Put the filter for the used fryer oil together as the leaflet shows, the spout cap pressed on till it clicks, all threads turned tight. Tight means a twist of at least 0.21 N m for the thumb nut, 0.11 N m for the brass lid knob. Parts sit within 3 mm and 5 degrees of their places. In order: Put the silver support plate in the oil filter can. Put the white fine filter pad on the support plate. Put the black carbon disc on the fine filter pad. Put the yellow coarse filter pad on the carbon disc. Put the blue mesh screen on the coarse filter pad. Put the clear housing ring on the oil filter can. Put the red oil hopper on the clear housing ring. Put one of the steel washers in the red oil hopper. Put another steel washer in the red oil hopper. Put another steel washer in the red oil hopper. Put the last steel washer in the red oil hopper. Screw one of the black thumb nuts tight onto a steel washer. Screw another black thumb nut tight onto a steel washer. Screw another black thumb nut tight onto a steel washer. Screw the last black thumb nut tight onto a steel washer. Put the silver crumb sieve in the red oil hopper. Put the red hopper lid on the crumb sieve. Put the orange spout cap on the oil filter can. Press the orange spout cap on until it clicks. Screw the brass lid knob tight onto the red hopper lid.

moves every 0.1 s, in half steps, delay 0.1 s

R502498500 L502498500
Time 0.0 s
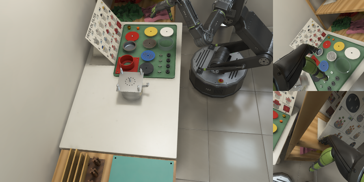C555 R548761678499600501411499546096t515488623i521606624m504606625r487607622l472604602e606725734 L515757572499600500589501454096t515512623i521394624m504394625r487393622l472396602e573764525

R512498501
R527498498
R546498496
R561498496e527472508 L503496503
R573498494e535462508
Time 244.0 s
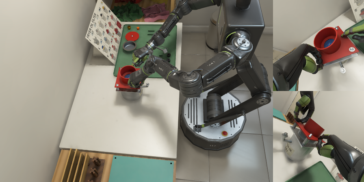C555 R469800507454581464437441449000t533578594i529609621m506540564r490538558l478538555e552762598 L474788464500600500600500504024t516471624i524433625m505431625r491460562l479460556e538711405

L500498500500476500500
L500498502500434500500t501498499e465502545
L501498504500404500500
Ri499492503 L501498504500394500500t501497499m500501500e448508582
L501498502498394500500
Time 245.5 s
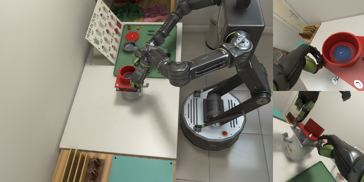C555 R470800507454581464437441449000t533578594i528610621m506540564r490538558l478538555e552762598 L474788464500600500575500566018t516468623i524434625m505434624r490460560l479460555e527713421

L500500500502606500500t501500500i500499500m499500500r500500502l500500501
L500500502500558500500t501501500i500497500m499498500r500500502
Ri500491502 L501500502500474500500
L501498504500416500500e457504562
L501498506500396500500
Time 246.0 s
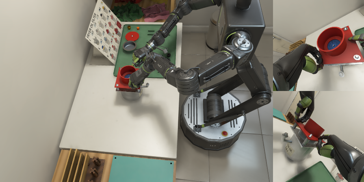C555 R470800507454581464437441449000t533578594i528609621m506540564r490538558l478538555e552762598 L474789464500600500594500535023t517470623i524432625m505432624r490460561l478460555e534712409

L501496504500392502500
Ri499491503 L504498501498392501500i500501500e461524579
L504496501498394500500t498502501i500503501m502499501r500500505l500501504
Ri499490503 L504496501498392500500t499503501i500498501e472528576
L506498501498440500500t500492498i499503499m501504499r500499502l501500502
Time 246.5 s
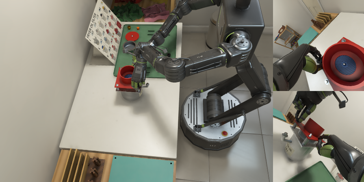C555 R469800507454581464437441449000t533578594i529610621m506540564r490538558l478538555e552762598 L474788464500600501521499598025t516471624i524432625m506431625r490460564l478461557e523716429

Ri498491503 L503498503500528500500t502480493i498509497m500510496r500499498l501499498
Ri498490503 L502498499500586500500t503473490i498514496m499513495r500500497e518474447
L502498499500604500500t501481493i498512497m500510496r500500497l501500497
Ri498491503 L500496500500604500500t500485496i499510498m500507498r500500497l500500498
L500498502502606500500t499485495l500500498e540480425
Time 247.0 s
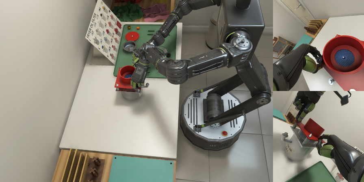C555 R470800507454581464437441449000t533578594i529610621m506540564r490538558l478538555e552762598 L474789464500600500561500579019t518467623i523432625m506434624r491460562l479461556e525714425

L500498502502606500500t499492498i500505499m500503499r500500499
L499498504500606498500t500499500i500499500m500500499r500500502l500500501
Ri500491503 L499498504500558500500t498501500i500499500m500498500r500500502
L501498502500474502500
L501498504500416500500e457502562
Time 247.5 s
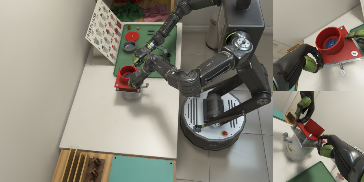C555 R470800507454581464437441449000t533578594i528609621m506540564r490538558l478538555e552762598 L474788464500600500598500520022t520469624i524431625m505432624r491460563l479460556e536712407

L501498504500396500500
L503498503500394502500t500499499m500502499
L506500501498394500500i500501499e461518581
L504498501498394500500t498503501i500502500m501499501r499500503l500501504
L504496501498394500500t499493499i499506499m501503500r499500502l500500503
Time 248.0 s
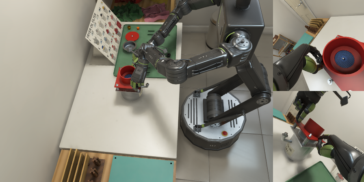C555 R469800507454581464437441449000t533578594i529610621m506540564r490538558l478538555e552762598 L474789464500600500540500591023t517469623i524431625m505431624r491460563l479460556e525715425

Lt500482495i499510498m500508498r500499499l500499500
L504500501500526500500t502473490i498514496m500513495r500500497l501499497
L504498499500586500500t503476490i498515495r500500497e518472447
L504498499500606500500i497517495m500512495r500500497l501499498
L500498500500606500500t499477491m500510497r500500497l500500498
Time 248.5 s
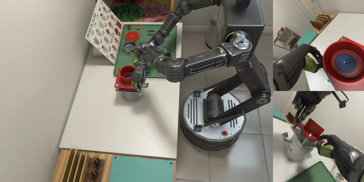C555 R470800507454581464437441449000t533578594i529610621m506540564r490538558l478538555e552762598 L474789464500600500544500590018t520466623i524431625m506434624r490460562l479460556e524716428

Ri499492503 L500498502502608499500t495479491m500508497l500500498e540482425
L499498504502606499500t496489497i500509498m500504499r500500499l500500499
L501498506502606499500t498500500i501501500m501499500r500500502l500500501
Ri500492503 L502498509500586500500t497503500i501499500m501496500r500500502e538494449
L502498511501544502500t494503500e517496479
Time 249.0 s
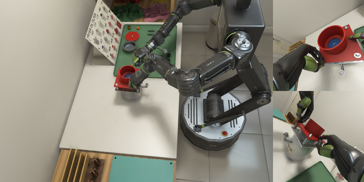C555 R470800507454581464437441449000t533578594i528609622m506540564r490538558l478538555e552762598 L474788463500600500599500515018t527465623i524429626m505435624r490460561l478460554e535712408

Ri501492503
Ri501493502
Ri501493502 Li500502500
Ri500493502 L504498501500476498500
Ri500492503 L503498503500434498500i500502500m501502500
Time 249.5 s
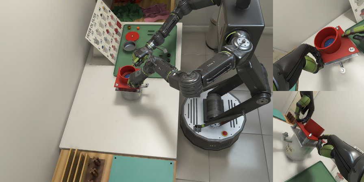C555 R469800508454581464437441450000t533578594i529610621m506540564r490538558l478538555e552762598 L474788464500600500600500506022t522468623i524430625m505431624r490460561l478460555e538711405

L503500505500404500500m500503499e452506567
L503500503498396501500m500505499
Ri500493502 L504498501498394500500
Ri499493502 L504498501498392500500e461516581
L504498501498394500500m500505498
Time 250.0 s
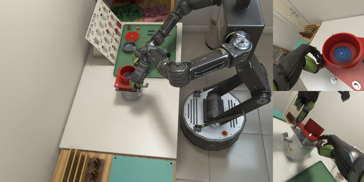C555 R469800508454581463437441450000t533578594i530610621m506540564r490538558l478538555e552762598 L474789465500600501558499581022t522468623i524430626m506431625r490460561l478460555e527714421

Ri499492502 L504496501498394500500i499502499m500504498
L506498501498418500500
Ri499491503 L504498501498462500500t501498500i500503499
L502498500500492500500m500500501
Lt501497500m500498501
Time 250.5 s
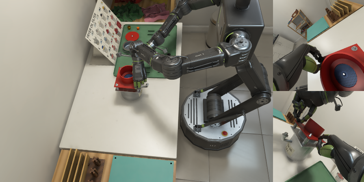C555 R469800508454581464437441450000t533578594i529610621m506540564r490538558l478538555e552762598 L474788465500600500495500600022t521469623i524430625m506435623r490460561l478460555e521720436

L502498499500500500500i499504500
Lm500499500
Lt501496499
Li499504499m500501500
Ri500491503 L500500500
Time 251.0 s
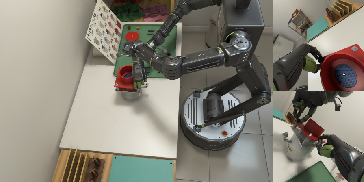C555 R469800508454581464437441449000t533578594i529610621m506540564r490538558l478538555e552762598 L474788465500600500495500600022t521469624i524430626m506433624r490460561l478460555e521720436

L495500497
L489500493t494502501i499503500m500502502r500500505l501501504
L491500496500498500500t494503501i500501500
Lm500503501
Lt500494498i500503499m500501499r500500501l500500501
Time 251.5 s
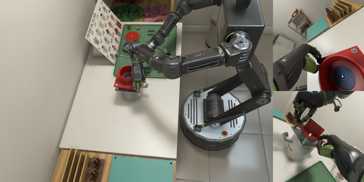C555 R470800508454581464437441449000t533578594i529610621m506540564r490538558l478538555e552762598 L473789464500600500494500600023t516472625i523432626m506435626r490460566l479461559e521720436

L502498500500504502500t501483495i499509498m500506497r500500497l500500498
Ri499491502 L502498500500516502500t502473490i498513496m500511495e502490492
L502498500500526500500t501480493i499510497m500509496l501500497
L502498500500534500500t501482494i499510497r500500497l501499497
L500498498502538500500t500481493i499511497m500509496
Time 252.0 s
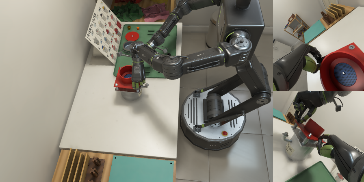C555 R469800507454581464437441449000t533578594i529609621m506540564r490538558l478538555e552762598 L473789464500600500508500600019t517468624i523433625m506436624r490460563l479461557e522719435

Ri499490503 L500496500502540500500t499478492i499513496m500510496r500500497l500500498
L500498500500538500500t497475490i498514496m500510496r500500497l500500498
L500498502500530500500t496474490i498515496m500510496l500500498
L500496502500518500500t494474490r500499497l500499498
L500496502500510500500t492476490l500499498
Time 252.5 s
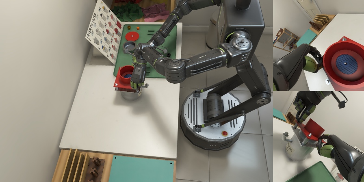C555 R469800507454581464437441449000t533578594i529609621m506540564r490538558l478538555e552762598 L473789463500600500538500592017t522468624i523432625m505438624r491460559l479460553e524717428

Lm501508497
Ri499490504 Lt490478491i499515495m501507497r499499499l500499499
Lt489479492
Lt493485495i499511497m500505498
Ri499491503 Lt497494498i500504499m500502499r501500500
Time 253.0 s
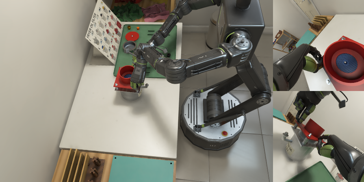C555 R470800507454581464437441449000t533578594i529609622m506540564r490538558l478538555e552762598 L473789463500600500540500592018t522468624i524433625m505438624r490459557l478458551e524717427

L499498504500498500500t500501500i500499500m500499500l500501500e499494506
L499498504500492500500t500503500i500497500m500497500
L499498504500486502500t499503500i499497500m500496500
L500498502500470502500
Ri499492502 L498496501500456500500i500499500
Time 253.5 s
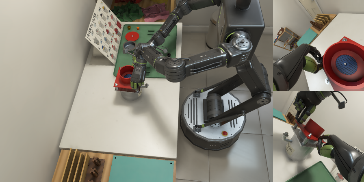C555 R470800507454581463437441449000t533578594i529609622m506540564r490538558l478538555e552762598 L473789464500600500532500595024t522471624i523429625m505435624r491459557l478459551e523716429

L500498502500448500500i500502500
L502498500500450500500
L504498501500468500500i500502500
Lt500502500r500501501l501500501
hold
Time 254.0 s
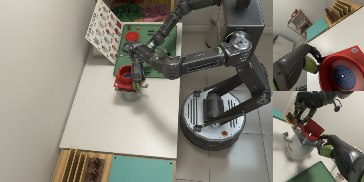C555 R470800507454581463437441449000t533578594i529610621m506540564r490538558l478538555e552762598 L473789464500600500495500600025t521471624i523430625m505433624r491459557l478459551e521720436

Lt500503500
hold
hold
L496498499
L494498499t494499501i501505500m501503501r499500508l500502508
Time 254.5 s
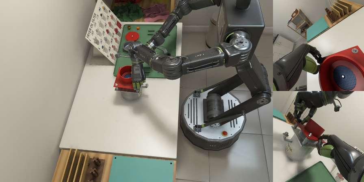C555 R470800507454581464437441449000t533578594i529610621m506540564r490538558l478538555e552762598 L473789463500600500495500600026t521473624i523431625m505433624r491460558l479459552e521720436

L496498499500498500500
Lt496497501i500505500m501503501l500501506
L500498500t498495500i500505500m501499500
Ri499492503 L500498500500504500500t500490497i499505498m500504498l500499499e500494502
L501498502500516500500t502480493i499509497m500510496r500500497l500500498e501490496
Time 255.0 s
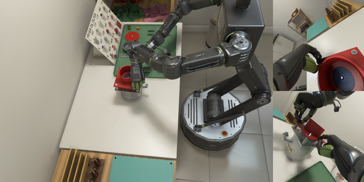C555 R470800507454581464437441449000t533578594i529610621m506540564r490538558l478538555e552762598 L472789463500600500494500600022t515472625i524436626m506434625r490460566l479461560e521720436

L502498500500526500500t502482494l501500497
L502498500500534500500t501485496i499508498m500509497r500500497l501499497
L500498500500540502500t500483494i498509497m500509496r500500497l501499497
L500498500500540502500t499481493i498510497m500510496r500500497
L500498502500536500500t497479492i498512496l500500498
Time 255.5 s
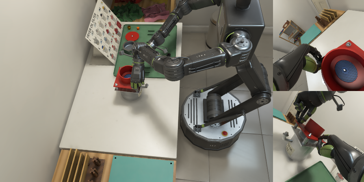C555 R470800507454581464437441449000t533578594i529610621m506540564r490538558l478538555e552762598 L472789463500600500523500597019t520470624i524436625m506437624r490460561l479460555e522718432

L500498502500528500500r500500497l500500498
L500498502500520500500t494479492l500500498
Lr500499497l500499498
L500496502502504500500t492480492
Le500490502
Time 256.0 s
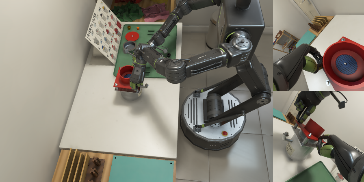C555 R470800507454581464437441449000t533578594i529610621m506540564r490538558l478538555e552762598 L472789463500600500540500592018t522469624i523435625m506437624r490459557l479460552e524717428

Ri500491502 Lt490480493r499499499l500499499
hold
L499496504500504500500
L499498504500510500500t489480493m500508497r500498499
Ri499491503 L501498504500518500500
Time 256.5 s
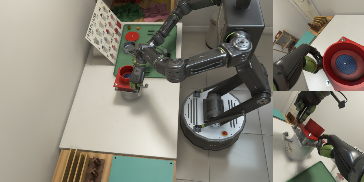C555 R469800507454581464437441449000t533578594i529610621m506540564r490538558l478538555e552762598 L472789463500600500542500591018t521470624i523436625m506437624r490458556l478458551e524715428

L501496502500524500500
L501498502500526500500t488480493i500511497
L501498502500526500500
L504498501500526500500t487482493i499509497
L504498501502520500500
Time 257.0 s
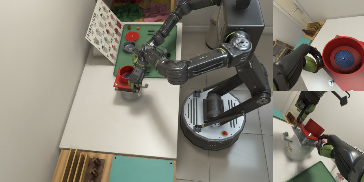C555 R469800507454581464437441449000t533578594i529610621m506540564r490538558l478538555e552762598 L471789463500600500560500580016t522468624i524437625m505437625r490457556l478458551e526715424

Ri498491503 L504498501502514500500
L504498501500508500500
hold
hold
L504498501500500500500t494492498i500504499m501504499
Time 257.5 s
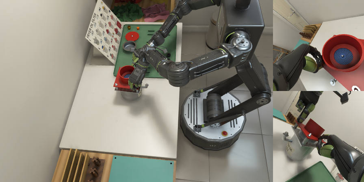C555 R469800507454581463437441449000t533578594i529609621m506540564r490538558l478538555e552762598 L472789463500600500566500575016t522468624i524437625m505437625r490457556l478458551e527714421

L504498501500496500500t500501500i500501500m500501500
L502496500500490500500t500502500i500498500m500498500
R503506503i499492503 L502496500500484500500t498504500i500496500m500496500
R505498505 L502486500500488500500
R506490508 L502476500
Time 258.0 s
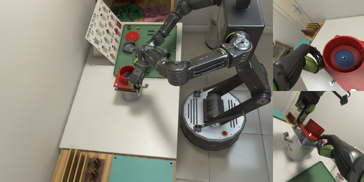C555 R470800507454581464437442449000t533578594i528610621m506540564r490538558l478538555e552762598 L472789463500600500559500581023t523471624i524433625m505434625r490457556l478458551e526715423

R509484506 L502474500
R509484506 L504478501t498501500r500502502l500501502
R505488503i500496502 Lt496502500i499500500m501499500r500501504l501503503
Ri501504499 L502494500t495503500i499499500r500502507l501502505
R502496500i501507497 Lt495502500m501499500l500501503
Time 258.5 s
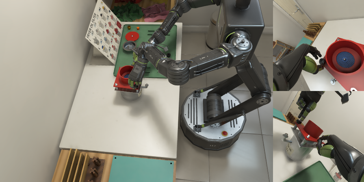C555 R471797509455582465436443449000t533578594i528602625m506540564r490538558l478538555e551759601 L472784463500600500558500581026t519473624i524432625m505432625r490458559l478460553e526713422

Ri501506498 Lr500500504l500500502
Ri500504498 Lt498501501r500500502l500500502
Ri500502499 Lr500500502
R509494504 L507492504500502500500
R519488508500504500500 L515484508500506500500r500500502l501500502e503486497
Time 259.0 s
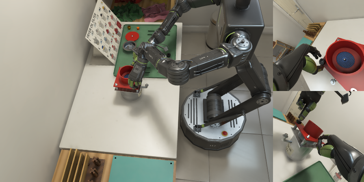C555 R471797509455582465436443449000t533578594i529609621m506540564r490538558l478538555e551759601 L472784463500600500559500581029t515476625i523431625m506431625r490459564l478461557e526713422

R537490517500508500500 L533480518500512500500r500501501e506480491
R562498527500514500500e542526530 L555482529500520500500r500501501
R584504536500522500500e561540537 L575484540500530500500l500500501
R603508542500526500500e578548537 L588484547500536500500
R614512547500528500500e588548535 L588492547500536500500
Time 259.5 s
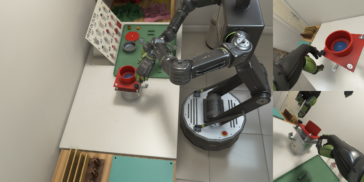C555 R486797516451582471430443458000t533578594i529610621m506540564r490538558l478538555e560764608 L485780471500600500573500568029t515476625i523431625m506431625r490460566l479461559e528709419

R618512550500530502500e592542529 L575502540500530500500
R620514550500532500500e593538524 L555514529500524498500
R620514550500532500500e592532517 L531522515500518498500
R620514550502532500500e593526515 L515520506500510500500
R620514548502532500500e594520511
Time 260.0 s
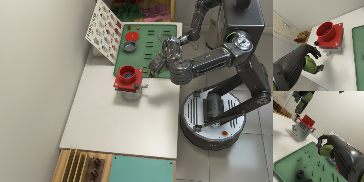C555 R518800530444582485421442480000t533578594i529610621m506540564r490538558l478538555e586775616 L500783479500600500587500549029t515476625i523431625m506431625r490460566l479461560e528709419

R616516547502530500500e591512507
R612522547502530499500e589508504
R598528539500526498500e576504501
R579536531500522500500e560502498
R555540521502518500500e541506493
